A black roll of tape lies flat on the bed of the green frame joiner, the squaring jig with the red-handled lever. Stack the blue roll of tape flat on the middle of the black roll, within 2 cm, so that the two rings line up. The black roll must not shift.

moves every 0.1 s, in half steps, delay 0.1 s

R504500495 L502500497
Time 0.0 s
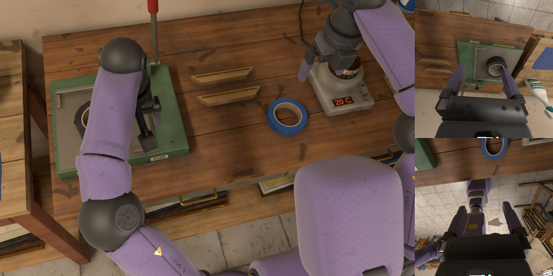C561 R568633360500600500597500525068e594608315 L481647337500600500403500475068e481615282

L503500500500502503500
L501508508502512507500
L501520523504528515500
L501534543503546527500
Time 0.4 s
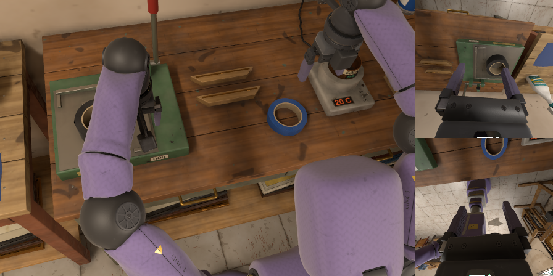C561 R568633360500600500597500525068e594608315 L480650340495600502401495485068e482615284

L504546562503566537500
L512556578501586543500
R504502495 L524566592498606550500e530544561
L544572602495622558500e534554565
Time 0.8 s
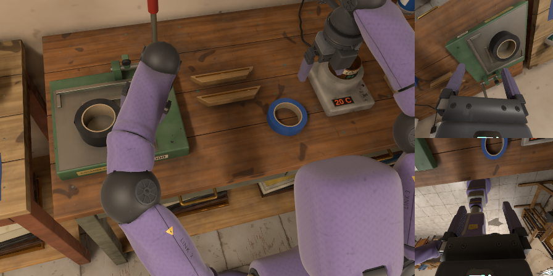C561 R568633360500600500597500525068e594608315 L482662357468594513418465546068e488621295

L572578608492636561500e542560565
L604582606490646562500e545568560
L635582594490650565500e547574551
L660580575494650565500e549580545
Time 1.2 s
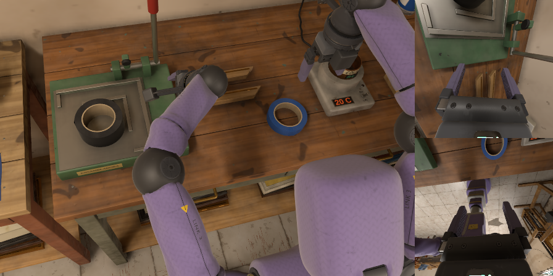C561 R569633361500600500597500525068e594608315 L503680380460578549520455587068e497634307

L678574551500644562500e547576534
L683564525507632555500e547570524
L678552501513618547500e541570518
L658538484516600539500e537560510
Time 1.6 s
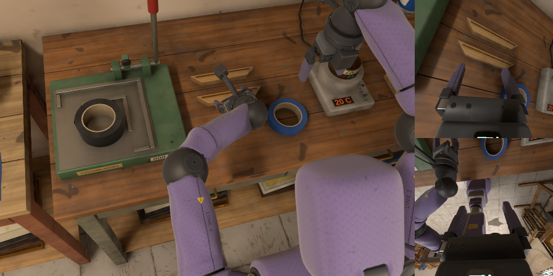C561 R569633360500600500597500525068e594608315 L542695388494565576596482523068e507649313

L628526477518580530500e531548505
L595514475517558520500e523536502
L559508481512536511500e514526501
L523500489505516504500
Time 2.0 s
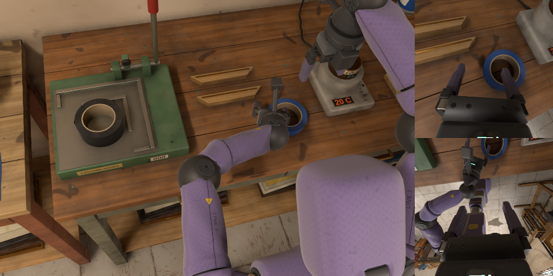C561 R569633360500600500597500525068e594608315 L564699384518558579597500478068e512657314

L504498495
hold
hold
hold
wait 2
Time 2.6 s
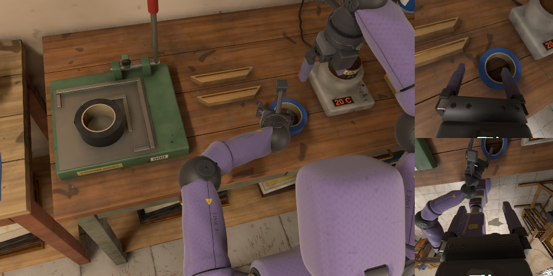C561 R569633360500600500597500525068e594608315 L565699384520558579597500476068e512657314

L496496492
hold
hold
hold
L500502497
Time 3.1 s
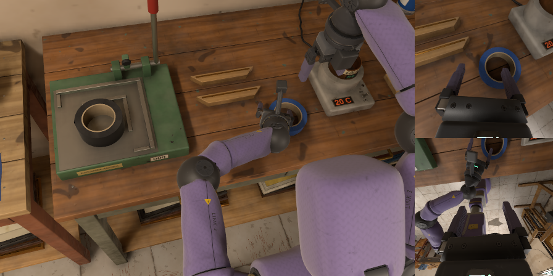C561 R569633360500600500597500525068e594608315 L564699384520557579597500476068e511657314

L503522510
L506542522
L507548528
L507546528
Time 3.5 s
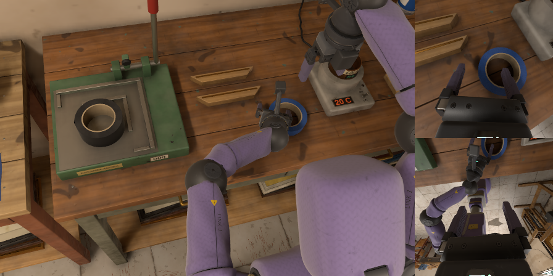C561 R569633361500600500597500525068e594608315 L566707389520558579597500476068e518662313

L504534518
L501520508
L499508502
hold
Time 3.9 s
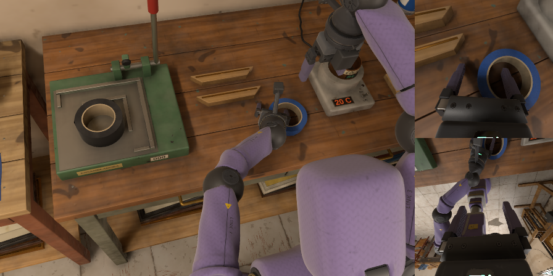C561 R569633360500600500597500525068e594608315 L567712393520558579597500476068e525666312

hold
L498498493500500500460
L498498493500500500460
L498498493500500500460
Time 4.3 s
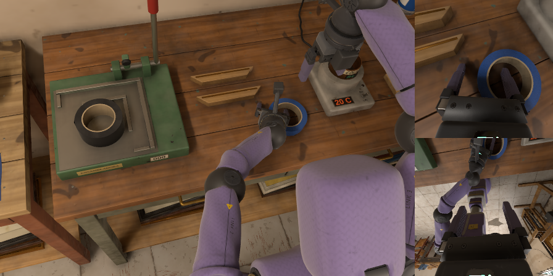C561 R569633360500600500597500525068e594608315 L567712393520558579597500476052e525666312

L498498493500500500460
L498498493500500500462
hold
hold
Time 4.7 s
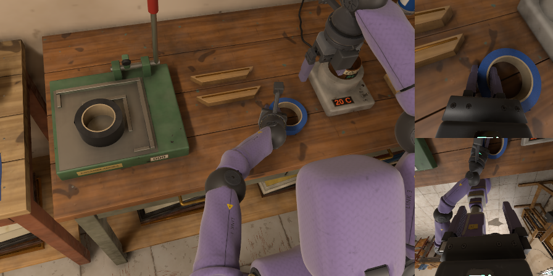C561 R569633360500600500597500525068e594608315 L567712393520558579597500476021e525666312

hold
hold
hold
L497498490
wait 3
L494478491
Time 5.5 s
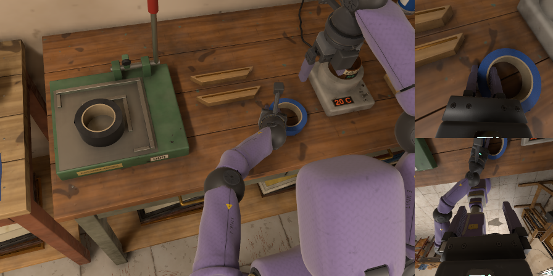C561 R569633360500600500597500525068e594608315 L567712392520558579597500476021e524666312

L485454489501498498500
L467434488501490498500
L447424484500480500500
L427428478500474500500
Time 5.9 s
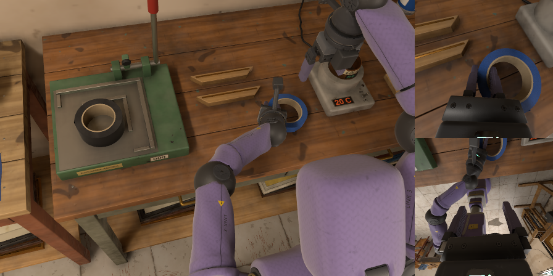C561 R569633361500600500597500525068e594608315 L562702391516557580598500481021e514658314

L411434477500472500500
L399444476500472500500
L396454473500470500500
L393462474500470500500
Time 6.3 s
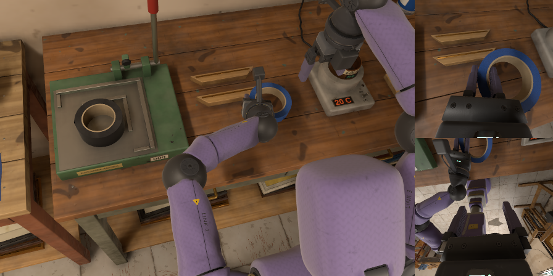C561 R569633360500600500597500525068e594608315 L542689386499557582600500501021e498650311

L393466474500470500500
L391470472500472500500e444476469
L390474471500472500500
L390478471500470500500
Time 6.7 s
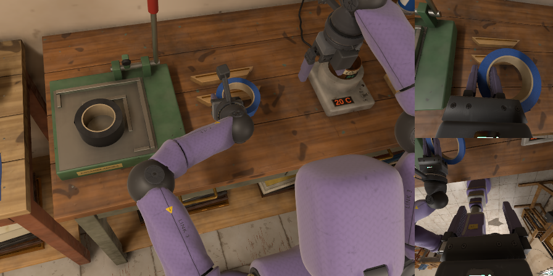C561 R569633360500600500597500525068e594608315 L519682381482557580598500522021e485645303

L390480471500470500500
L388482470499470502500
L389486468499470502500
L389488468500470500500
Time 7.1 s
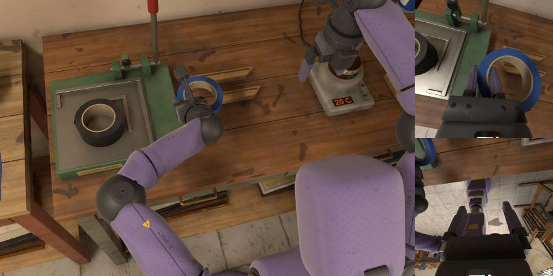C561 R569633360500600500597500525068e594608315 L495679375465557574590500543021e475644294

L389490468500470500500
L389494468500472500500
L389496468500472500500
L390500467500470500500
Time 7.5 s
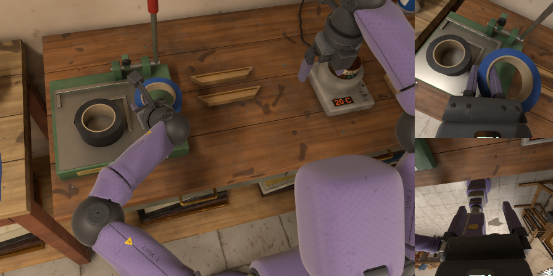C561 R568633360500600500597500525068e594608315 L470678368451558565580500561021e468645286

L395502468502472501500e488504479
L405506470502474501500e492502487
L419508475500478500500
L440510481499486502500
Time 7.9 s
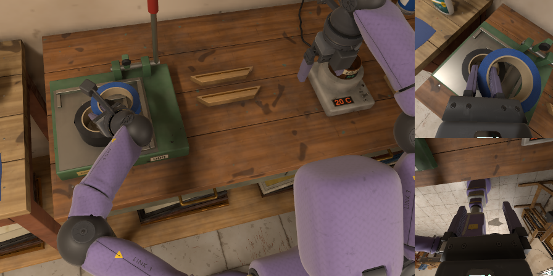C561 R568633360500600500597500525068e594608315 L448679362439558554566500575021e465646281

L462510487
L483504493
hold
hold
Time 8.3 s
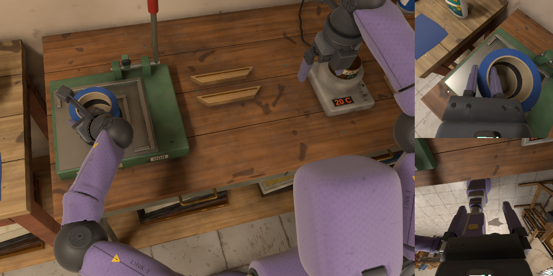C561 R568633360500600500597500525068e594608315 L440681360436558551563500578021e465647280

hold
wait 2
L506498499
L509498501
hold
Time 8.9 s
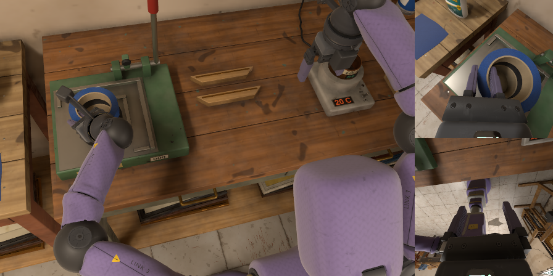C561 R568633360500600500597500525068e594608315 L441681360436558551563500578021e465647280

hold
hold
L502510494
L502522494
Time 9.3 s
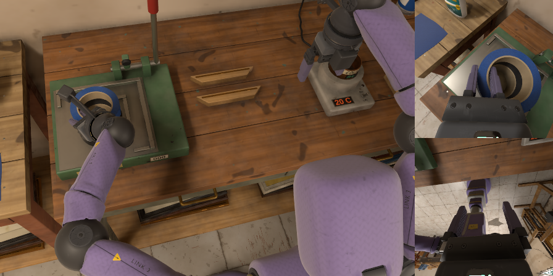C561 R568633360500600500597500525068e594608315 L441681361436558551563500578021e465647280

L502524497
L504520498
L504514498
L502506497
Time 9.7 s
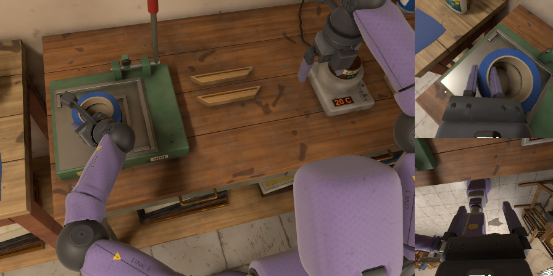C561 R568633360500600500597500525068e594608315 L441687360436558551563501578021e465649281

L502502497
hold
hold
hold
L502498497502500501521
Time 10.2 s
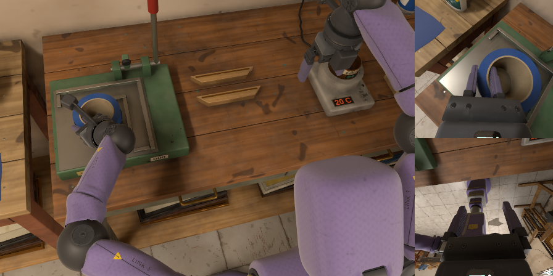C561 R568633360500600500597500525068e594608315 L441688360436558551563500578021e465650281

hold
hold
hold
L504498498
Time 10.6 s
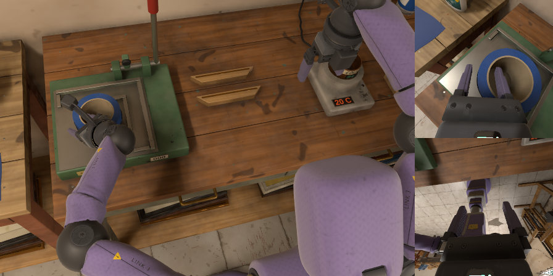C561 R568633360500600500597500525068e594608315 L441688360436557551563500578042e465650280

hold
L506492495500500500526
L511482491
L519466484
L531448475
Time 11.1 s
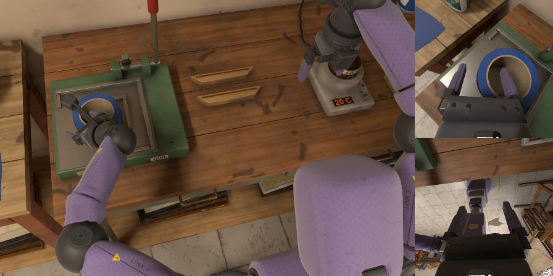C561 R568633360500600500597500525068e594608315 L442686359436558551563500578068e464648279

L538432468
L543424465
L539428467
L532440474
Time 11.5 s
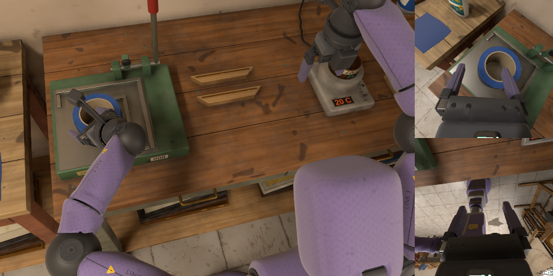C561 R568633360500600500597500525068e594608315 L450671353436557552563500578068e463643274

L522462484
L510482493
hold
L502498497
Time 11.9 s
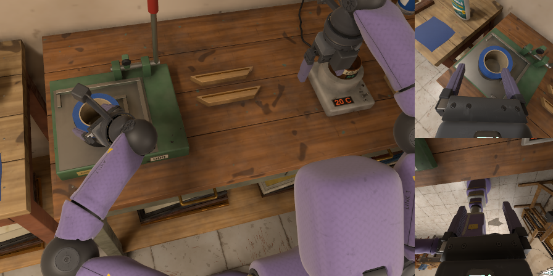C561 R568633360500600500597500525068e594608315 L454664350436557551563500578068e463642273

hold
hold
hold
hold
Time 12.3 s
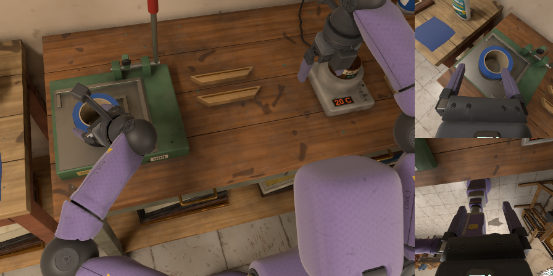C561 R568633360500600500597500525068e594608315 L453664350436558551563500578068e463642273

hold
hold
hold
hold
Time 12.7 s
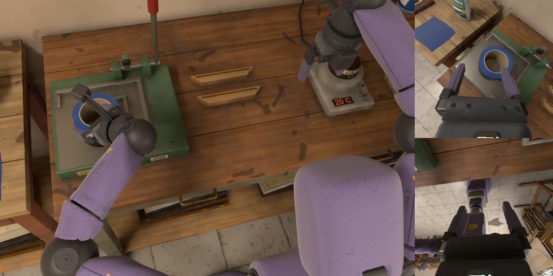C561 R568633360500600500597500525068e594608315 L453664350436558551563500578068e463642273

done
